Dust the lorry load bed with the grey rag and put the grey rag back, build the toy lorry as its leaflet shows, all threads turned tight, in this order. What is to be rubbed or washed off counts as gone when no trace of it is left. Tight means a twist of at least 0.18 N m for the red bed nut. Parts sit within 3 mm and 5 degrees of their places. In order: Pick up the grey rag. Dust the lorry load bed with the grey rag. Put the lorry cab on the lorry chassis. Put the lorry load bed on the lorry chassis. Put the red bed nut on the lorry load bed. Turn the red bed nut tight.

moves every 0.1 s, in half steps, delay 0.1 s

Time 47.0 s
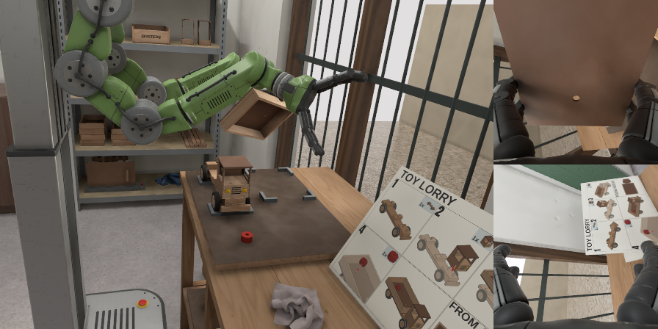C521 R557544462583522448466593486126t518405632i518596633m482596633r482405633e437564479 L520576563551553432441579516126t518584640i518418640m482418640r482584640e418566580

R540414541492472441500 L501478491484522473500
R534418556491464445500 L501478491482522475500
R525428570493458451500 L501476491484522473500
R516440580492452455500 L501476491484522473500
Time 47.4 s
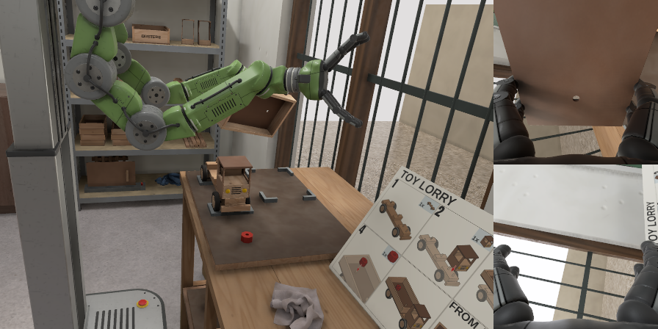C521 R567523472592479468514597478126t518405632i518596633m482596633r482405633e440568479 L520570561547532418463592514126t518584640i518418640m482418640r482584640e422566583

R510456591493446463500 L501478491484522473500
R504474601492442471500 L501478491485522474500
R496490606489440479500 L504478490485522474500
R490506607490438486500 L504478490484520476500
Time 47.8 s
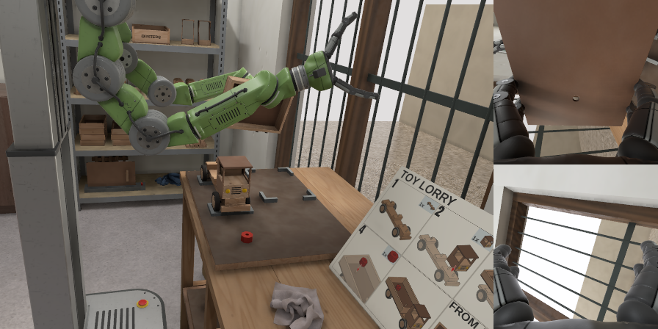C521 R569514489591458499541589483126t518405632i518596633m482596633r482405633e442570479 L521566559539516409481598509126t518584640i518418640m482418640r482584640e426565585

R483520604490436494500 L501480491485518479500
R473532601490434501500 L500484493489514484500
R465544596489434507500 L499488494495510490500
R460554588487436513500
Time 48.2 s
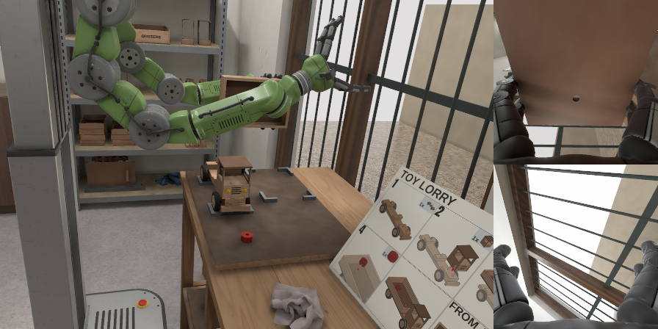C521 R566517512580454539551586498126t518405632i518596633m482596633r482405633e442565478 L521562557528501404498600500126t518584640i518418640m482418640r482584640e433563587

R452560578488438516500
R443564573488438519500
R435564563489438521500 Lt500457509i500556508
R428564552488438523500
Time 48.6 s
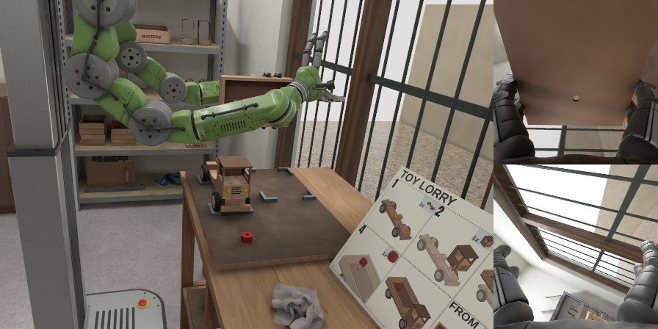C521 R556529530559466573539591511126t518405632i518596633m482596633r482405633e443563478 L521561557526500403500600500126t518584640i518418640m482418640r482584640e434562588

R421562541485438524500
R415562532484440523500
R409560519485440521500
R406558508484440518500e523488498
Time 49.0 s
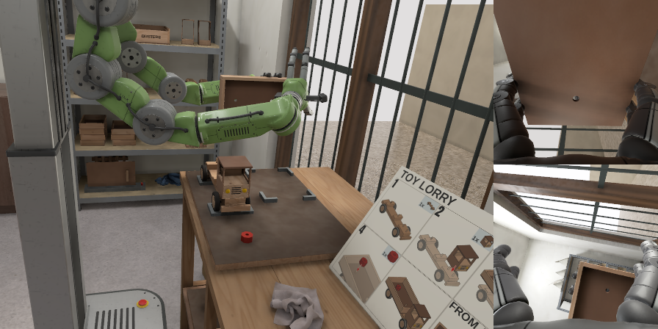C521 R540543540528481594518597515126t518405632i518596633m482596633r482405633e445562477 L521561557526500403500600500126t518583640i518418640m482418640r482584640e434562588

R406558496482444515500e524488496
R411558485482448510500e523484498 Le503496502
R423554481483454508500e523486498 Le503502502
R441542482485464505500
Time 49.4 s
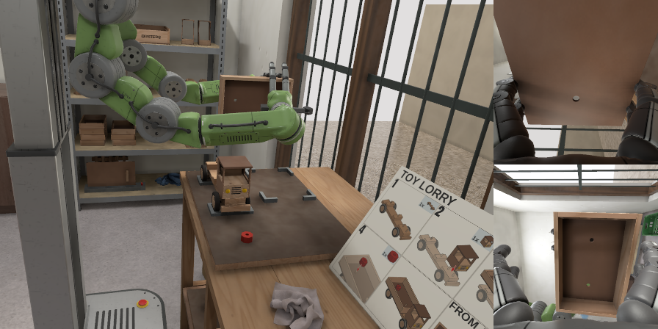C521 R520555540492493599503600507126t518405632i518596633m482596633r482405633e448560476 L521561557526500403500600500126t518583640i518418640m482418640r482584640e434562588

R461528488490476501500
R480512495
hold
hold
